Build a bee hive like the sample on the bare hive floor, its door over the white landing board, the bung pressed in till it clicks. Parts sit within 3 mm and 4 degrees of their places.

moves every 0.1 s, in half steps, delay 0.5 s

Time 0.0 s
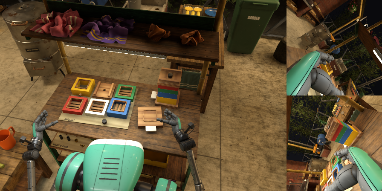C547 R526746441416489552546535581096t515488623i521606624m504606625r487607622l472604602e572796331 L370746436564489576576493435096t515512623i521394624m504394625r487393622l472396602e380786310

hold
B501504500
B505515500
B509531500
B514545500
B516555500
B518559500
B517557500
B515549500
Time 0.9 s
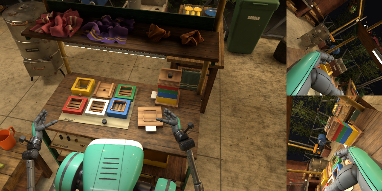C547 R523746443416489552546535582096t515488623i521606624m504606625r487607622l472604602e567796334 L367744438564489576576494435096t515512623i521394624m504394625r487393622l472396602e375786313

B511538500
B507523500
hold
hold
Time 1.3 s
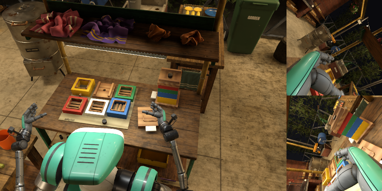C547 R501746458415490552546535581096t515488623i521606624m504606625r487607622l472604602e548796348 L345746453564489576576492435096t515512623i521394624m504394625r487393622l472396602e355786327

hold
hold
hold
hold
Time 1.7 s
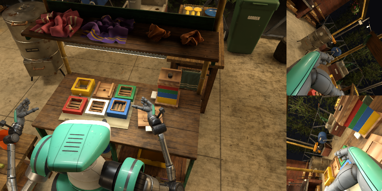C547 R491746465415490552546535581096t515488623i521606624m504606625r487607622l472604602e538796354 L335746460564489576576492435096t515512623i521394624m504394625r487393622l472396602e346786333

hold
hold
hold
hold
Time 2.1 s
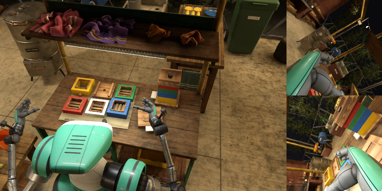C547 R492746464416489552546535581096t515488623i521606624m504606625r487607622l472604602e539796354 L337746459564489576576493435096t515512623i521394624m504394625r487393622l472396602e346786333

R509494499500502500500 L499506504501500504500t500499500i500501500m500502500r500502500l500501501
R522486497500506500500 L501512509499502508500t500493501i500507501m500507500r500507500l500505503
R544474495500510500500 L504520518499502519500t500489501i500512501m500512500r500512500l500508504
R562462493500514500500 L507530526499504527500t500485501i500514501m500512500r500512500l500508504
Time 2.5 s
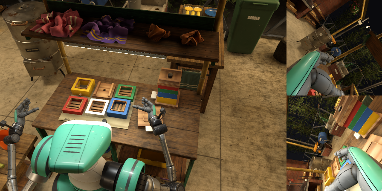C547 R492746464416489552546535582096t515488623i521606624m504606625r487607622l472604602e539796354 L337745459564489576576493435096t515512623i521394624m504394625r487393622l472396602e346786333

R574456491500518500500 L508538535500506534500t500487500i500512500m500512500r500512500l501508504
R576454490500520500500 L510544542500508536500t500488500i500511500m500512500r500512500l501508503
R576454485500520500500 L512544549501508537500t500487500i500511500m500512500r500512500l500510502
R576452483500520500500e517484495 L514544554501510537500t500494500i500505500m500511500r500510500l500512501e472506543
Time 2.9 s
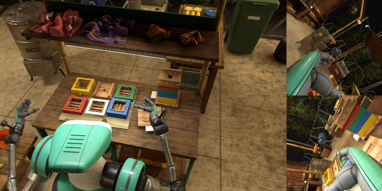C547 R495745463417489555548535580096t515488623i521606624m504606625r487607622l472604602e539796354 L337747460565492576576496435093t515507624i521400625m504399625r488398622l472399604e346786334

R576452479500520500500 L517542557503512537500t500497500i500505500m500505500r500505500l500505500e469506550
R575452476502518501500 L520540563503512537500t500497500i500504500m500503500r500503500l500503500
R573454475500518500500 L523534570504514536500l500502500
R574454474500520500500 L528528576507516534500t500490499i500506499m500504499l500503500
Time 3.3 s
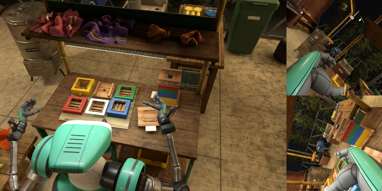C547 R512735462425490566559535573096t515488623i521606624m504606625r487607622l472604602e545791352 L340757469569509572570516431056t515488624i521418626m504417625r488417622l473412609e342790341

R572456471500520500500 L530522586507520532500t500499500i500500499m500501500l500501500
R564458470502518501500 L534516593508522531500i500499500l500501500
R549468477500512500500 L536502600507522526500e470484612
R531478486500508500500 L539492604506524524500m500499500e472472618
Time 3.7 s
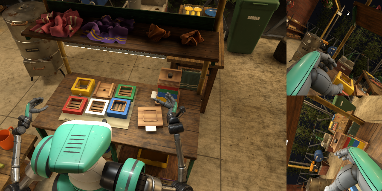C547 R527725457434490575568535564096t515488623i521606624m504606625r487607622l472604602e548787350 L344765481571525566557534425045t515484624i521424626m504423625r488423622l473420610e336791353

R515490493 L540480606504524518500e476460623
L540472606503524516500
R500500500 L541470602496522516500
L545472597488520515500e492416616
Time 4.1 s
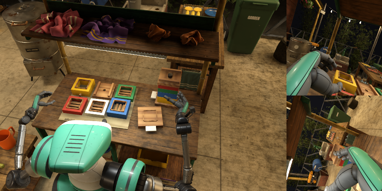C547 R541717452444489582575535556096t515488623i521606624m504606625r487607622l472604602e551783348 L351769499574537556536549420043t515482624i521424625m504424625r488423622l473421609e330791374

L546488585481516517500e497414601
L546506572478512520500
L548528556477510523500
L552540544476508525500
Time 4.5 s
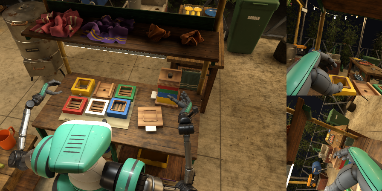C547 R543716452445490583576535554096t515488623i521606624m504606625r487607622l472604602e552782348 L360765520578546543515553416043t515482624i521424625m504424625r488423622l473421609e327782399

L556552533476508530500
L554556526479508533500
L549554518482506532500
L543550511485506529500
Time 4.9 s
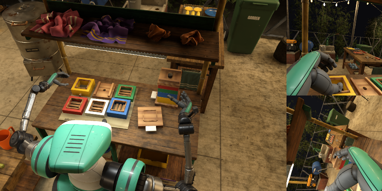C547 R543716452445490583576535554096t515488623i521606624m504606625r487607622l472604602e552782348 L368766533575559529501543410043t515482624i521424625m504424625r488423622l473421609e328770414

L531538507492504523500
L520526503496504518500
L510512502497502509500
hold
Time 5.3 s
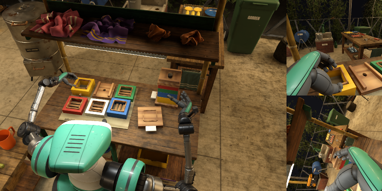C547 R543716452445490583576535554096t515488623i521606624m504606625r487607622l472604602e552782348 L378778540560579513486526404043t515482624i521424625m504424625r488423622l473421609e337766429

hold
hold
hold
L505506504
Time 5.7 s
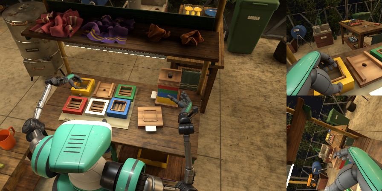C547 R543716452445490583576535555096t515488623i521606624m504606625r487607622l472604602e552782348 L382784540550586508481520404043t515482624i521424625m504424625r488423622l473421609e341765432

L508514507502502501500
L508532507
L504546506
L503556503
L499554502
L501544498
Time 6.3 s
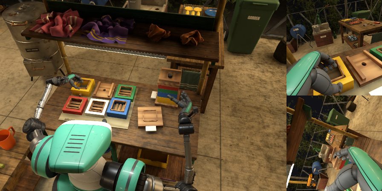C547 R543716451445490583576535555096t515488623i521606624m504606625r487607622l472604602e552782348 L383785541549587507481519404043t515482624i521424625m504424625r488423622l473421609e342765433

L501530498
L498514499
hold
hold
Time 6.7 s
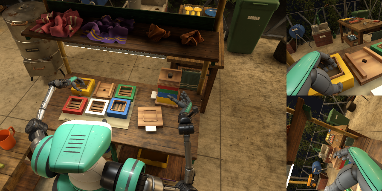C547 R543716452445490583576535555096t515488623i521606624m504606625r487607622l472604602e552782348 L384793542549587507480519404043t515482624i521424625m504424625r488423622l473421609e344768433

Lt500497500i500503500m500503500r500503500l500502500
Lt500495500i500505500m500505500r500505500l500504500
Lt500495500i500505500m500505500r500505500
Lt500495500i500505500m500505500r500505500l500504500
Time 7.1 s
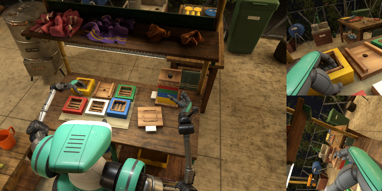C547 R543716452445490583576535555096t515488623i521606624m504606625r487607622l472604602e552782348 L384800542549587507480520404043t515482624i521424625m504424625r488423622l473421609e345770432

Lt500496500i500505500m500505500r500505500l499504500
Lt500496500i500505500m500505500r500505500l499504500
Lt500496500i500505500m500505500r500505500l500504500
Lt500495500i500505500m500505500r500505500l500505500
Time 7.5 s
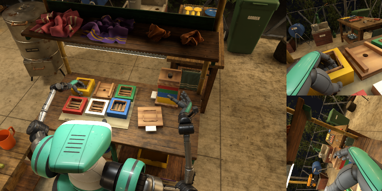C547 R543716452445490583576535555096t515488623i521606624m504606625r487607622l472604602e552782348 L384800542549587507480520404036t515479624i521428625m504427625r488427622l473424609e345770432

Lt499500500i500500499m500505500r500505500l500505500
Lm500505500r500505500l500505500
Lt501488497i500507498m500502499r500505500l500507500
Lt502476492i500513497m500503497l499505500
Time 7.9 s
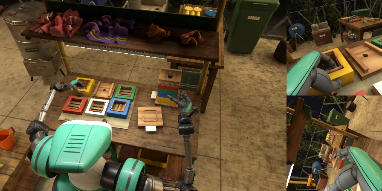C547 R543716452445490583576535555096t515488623i521606624m504606625r487607622l472604602e552782348 L384800542549587507480520404025t515474625i521434626m504434625r488434622l473429609e345770432

L500498500t503468488i499517495m500506496
L500488500t503470489l498500500
L500474500i499518494m501507497
L501452498t503473490l499500500
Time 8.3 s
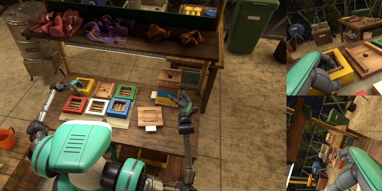C547 R543716452445490583576535555096t515488623i521606624m504606625r487607622l472604602e552782348 L384800542549587507480520404024t515475625i521434625m504438626r488439622l473435609e345770432

L501438498t502473490m501508497
L501440498r500503499
L501458498
L500478500
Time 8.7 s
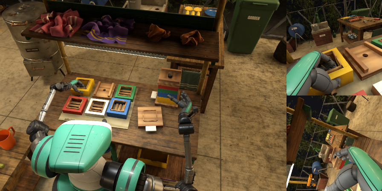C547 R543716452445490583576535555096t515488623i521606624m504606625r487607622l472604602e552782348 L384799542549587507480519404020t516471624i520434625m504437625r488442622l473438609e345770432

hold
Lt501473490r500501500l501500500
hold
Lr500500499l500502500
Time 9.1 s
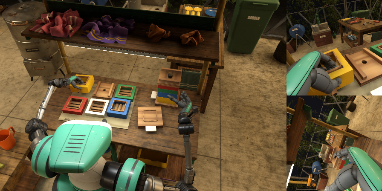C547 R543716452445490583576535555096t515488623i521606624m504606625r487607622l472604602e552782348 L384788542549587507480519404020t516471624i521434625m504437625r487443622l472438609e344767433

hold
L501496498
L503486497r501502499l500502499e492492497
L511472493e491488497
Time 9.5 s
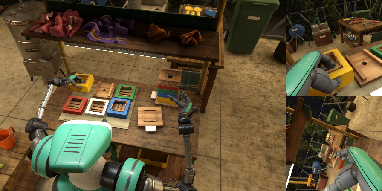C547 R543716452445490583576535555096t515488623i521606624m504606625r487607622l472604602e552782348 L384787542549587507480519404020t516471624i521434625m504437626r487443622l473438609e344766433

L532456482502498501500
L559452466502498501500
L583456454502498501500t500473490i500519494r500501500l501500500
L596464448502496501500
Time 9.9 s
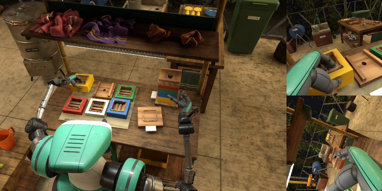C547 R543716452445490583576535555096t515488623i521606624m504606625r487607622l472604602e552782348 L384787542549587507480519404020t516471624i521434625m504437625r487442621l472439610e344766433

L603472446
L603480444502496501500
L606484443
L606488443500498500500
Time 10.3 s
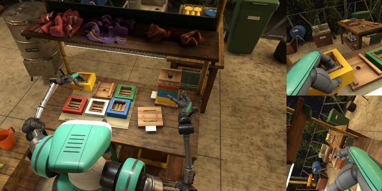C547 R542716452445490583576535555096t515488623i521606624m504606625r487607622l472604602e552782348 L392779538549587508481520404020t516471624i521434625m504437625r488443621l473440609e341764432

L603490444500498500500
L604494442502498501500e532512518
L604498442502496501500e541512521
L606498443e551514525
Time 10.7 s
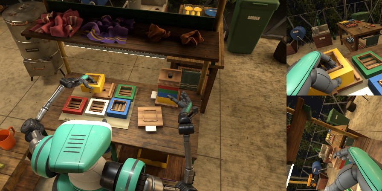C547 R543716452445490583576535555096t515488623i521606624m504606625r487607622l472604602e552782348 L413774527548587511484521403020t516471624i522434626m504437625r488443621l473439609e340765431

L605500445501496503500t499474490i498519493m500508496e559518526
L605504445e565518526
L603504444502496501500e572518524
L604506442e575516521
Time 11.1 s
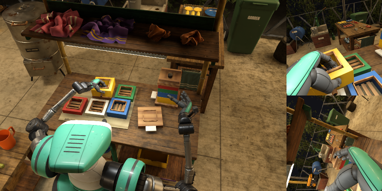C547 R543716452445490583576535555096t515488623i521606624m504606625r487607622l472604602e552782348 L436773514548587513487521403020t516471624i522434626m504437625r488443621l473439609e347768435

L604506442502496501500e582514519
L603508444501496503500e587510517
L603512444501496503500e590510511
L603514444e592508506
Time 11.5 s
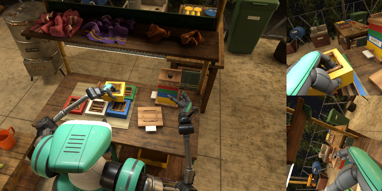C547 R543716452445490583576535554096t515488623i521606624m504606625r487607622l472604602e552782348 L455774504547587514489522403020t516471624i520434625m504437625r488443621l473439609e356771438

L603518444502498501500e592506499
L602520443502496501500e593504496
L599524445502496501500e593502489
L599530445501496503500e592502482
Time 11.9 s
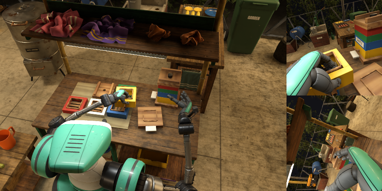C547 R543716452445490583576535554096t515488623i521606624m504606625r487607622l472604602e552782348 L479776492546587516492522403020t515471624i520434625m504437625r488443621l473439609e377774443

L590536452502496501500e583502477
L575540457504496501500e568504476
L546540472e541508481
L523530485e519508488
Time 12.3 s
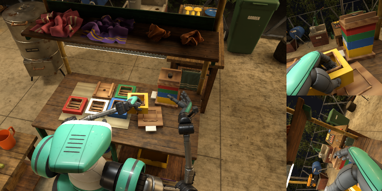C547 R543716452445490583576535554096t515488623i521606624m504606625r487607622l472604602e552782348 L499780481545587517494522403020t515471624i520435625m504437625r488443621l473439609e395776442

L506516496
L501504498500500500500
hold
Li500520493l499500500
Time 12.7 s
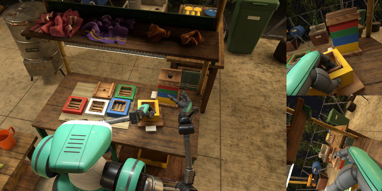C547 R543716452445490583576535554096t515488623i521606624m504606625r487607622l472604602e552782348 L514787473544588520496524403020t515471624i520435625m504437625r488443621l473439609e407776439

hold
hold
hold
L496496499
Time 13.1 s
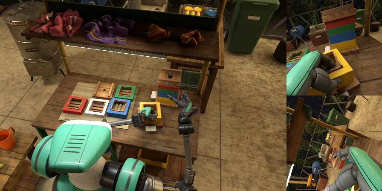C547 R543716452445490583576535555096t515488623i521606624m504606625r487607622l472604602e552782348 L516790472544588519497523403020t515471624i520435625m504438625r488443621l473439609e410777437

hold
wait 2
L501498504503498499500
L500498506503498497500t499474491r500500501l501501500
L501504504
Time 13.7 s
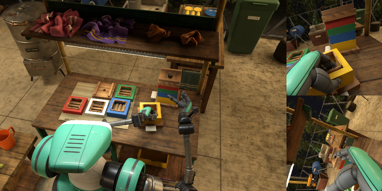C547 R543716452445490583576535555096t515488623i521606624m504606625r487607622l472604602e552782348 L516790472544588519497523403020t515471624i520435625m504438625r488443621l472439609e410777437

L499508502
L500510500
L498508499
hold
hold
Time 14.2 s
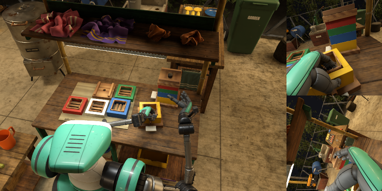C547 R543716452445490583576535555096t515488623i521606624m504606625r487607622l472604602e552782348 L516790473545587520498524403020t515471624i520435625m504437625r488442622l473439609e410777437

hold
L498498499
L498500499500500500500t500480493i500515495m500506497r500500499l500501500
Lt500493498i500505499m500502499r500500499
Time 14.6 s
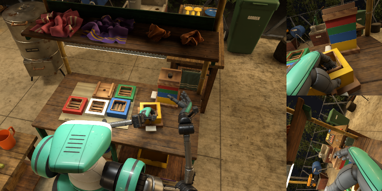C547 R543716452445490583576535555096t515488623i521606624m504606625r487607622l472604602e552782348 L516792473546587520498524403020t515471624i521435625m504438625r488442622l473439609e409778436

L498498499t500501500i500499500m500499500r500499500l500499500
Lt500501500m500499500r500498501l500498500
Lt500501500i500498500m500498500r500498501l500497500
Lt500502500i500498500m500498500r500497500l500497500
Lt499505500i500495500m500494500r500493500l500493500
Lt500510500i500490500m500489500r500486499l499486500
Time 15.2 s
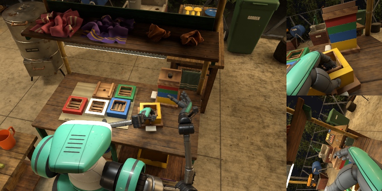C547 R543716452445490583576535555096t515488623i521606624m504606625r487607622l472604602e552782348 L516793473546587520498524403022t515472624i521434626m504437625r488442622l473439610e409779436

Lt500507500i500493500l500488500
Lr500490500
Lr500495500
hold
hold
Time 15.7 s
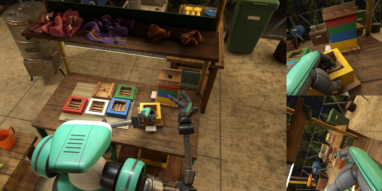C547 R543716452445490583576535555096t515488623i521606624m504606625r487607622l472604602e552782348 L516793473546587520498524403032t515477624i521429626m504431626r488436622l473432610e409779436

hold
L500486500
L498472499
L489452502
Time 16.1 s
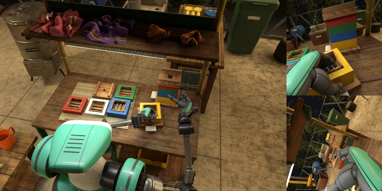C547 R543716452445490583576535555096t515488623i521606624m504606625r487607622l472604602e552782348 L516793473546587520498524403044t515483624i521424626m504424626r488423622l473422610e409779436

L472446507501502498500
L441456517498506493500e441496523
L415478524497510490500e403512520
L393492531496512488500e378520513
R497498501 L387498531498512489500e370518501
L383504530496512492500e368510494
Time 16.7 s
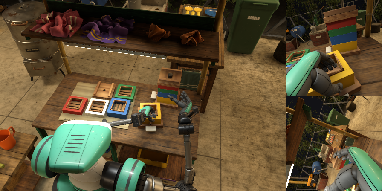C547 R543716452445490583576535555096t515488623i521606624m504606625r487607622l472604602e552782348 L515788473546587520498524403044t515483624i521424626m504424626r488423622l473422610e409777437

L385506530497512497500e373500486
L385512530497512501500e380492480
L388514532499512504500e387482476
L396522528497510508500
